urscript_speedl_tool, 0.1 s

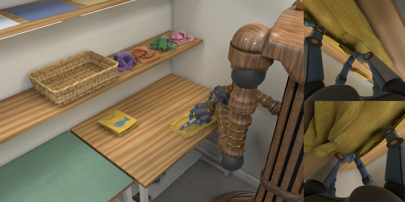R 393 1163 1733, -46 77 44, -55 -64 54, 0, tips 0 -8 178, 115 0 177, 0 10 179, -115 0 177. L 231 1149 1503, -46 77 44, 55 64 -53, 0, tips 0 7 179, 116 0 177, 0 -11 179, -116 0 177. Base. Camera 1196, -2 55 83, 100 3 0

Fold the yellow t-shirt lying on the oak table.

speedl(in_tool([0.001, -0.021, 0.002, -0.11, -0.02, -0.02]), a=5) # right
rq_move(255) # right
set_thumb([0.000, 0.000, 0.000]) # right
set_index([0.000, 0.000, 0.000]) # right
set_middle([0.000, 0.000, 0.000]) # right
set_ring([0.000, 0.000, 0.000]) # right
speedl(in_tool([0.003, 0.045, -0.001, 0.15, 0.02, -0.03]), a=5) # left
rq_move(255) # left
set_thumb([0.000, 0.000, 0.000]) # left
set_index([0.000, 0.000, 0.000]) # left
set_middle([0.000, 0.000, 0.000]) # left
set_ring([0.000, 0.000, 0.000]) # left
set_base([0.000, 0.000, 0.00])
